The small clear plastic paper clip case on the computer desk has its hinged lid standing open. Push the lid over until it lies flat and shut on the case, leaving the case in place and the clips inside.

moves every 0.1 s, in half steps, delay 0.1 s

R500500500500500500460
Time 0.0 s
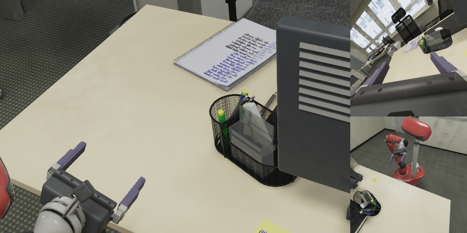C539 R455665424543514589581539455110e474680300

R512502512496504503460
R530506531489508508460
R550514554482512511460
R569518567478518516460e480454560
R580520573475520519460e478450573
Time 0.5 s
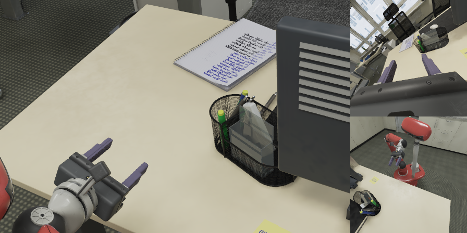C539 R465668434549528583573539444053e470673309

R582522573473520519460e475450579
R583522569475520519462e470452584
R585522566475522517500e469456591
R586524564475522519500
R588526560475520519500
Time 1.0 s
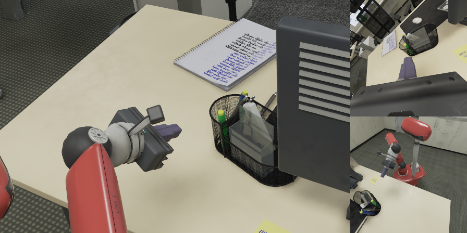C539 R485673451555552565556534425000e464663326

R587524556475520519500
R584524550475520517500
R579522545476518516500
R574516538480516514500
R562512532484514511500
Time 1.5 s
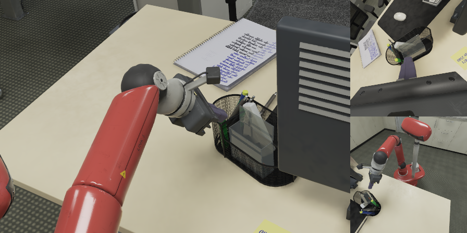C539 R507680466554574540536523410000e447656358

R551512525487512508500
R537510516491508508500
R517504505
hold
hold
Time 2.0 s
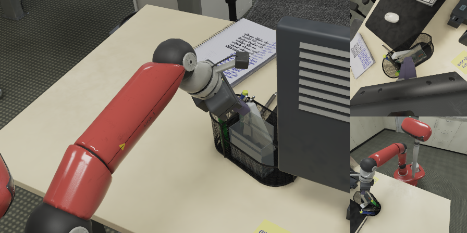C539 R517683471552580530528516406000e438661385

hold
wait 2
R497498496
hold
hold
R500498498
